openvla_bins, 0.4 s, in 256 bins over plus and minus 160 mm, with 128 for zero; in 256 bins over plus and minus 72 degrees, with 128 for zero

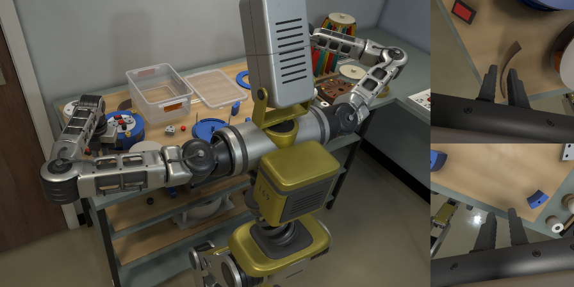R 280 -212 1350, -7 74 67, 38 -60 71, 19. L -359 51 1150, -7 74 66, 100 6 4, 17. Base. Camera 1705, 7 -74 -66

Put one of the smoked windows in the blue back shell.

128 128 128 128 128 128 45 128 130 130 128 128 128 40 128 128 128
